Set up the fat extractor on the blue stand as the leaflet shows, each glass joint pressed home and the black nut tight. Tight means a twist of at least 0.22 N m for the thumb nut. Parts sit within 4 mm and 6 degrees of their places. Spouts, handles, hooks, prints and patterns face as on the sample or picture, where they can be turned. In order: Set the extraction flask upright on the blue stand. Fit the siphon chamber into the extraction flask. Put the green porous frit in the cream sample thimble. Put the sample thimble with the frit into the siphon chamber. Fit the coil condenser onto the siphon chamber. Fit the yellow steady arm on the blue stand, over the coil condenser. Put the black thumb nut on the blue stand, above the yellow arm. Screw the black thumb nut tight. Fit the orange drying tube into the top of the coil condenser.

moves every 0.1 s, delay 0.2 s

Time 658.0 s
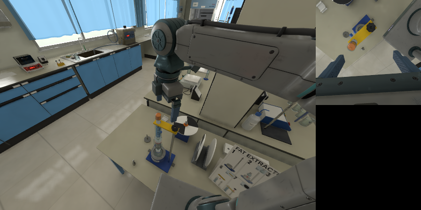C542 R508570322500600500540500408110e569524260

hold
hold
hold
hold
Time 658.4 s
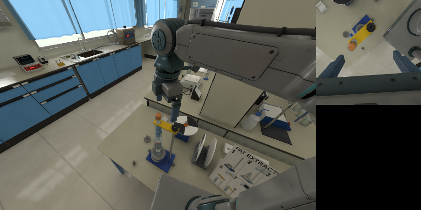C542 R508570322500600500540500408110e569524260

done
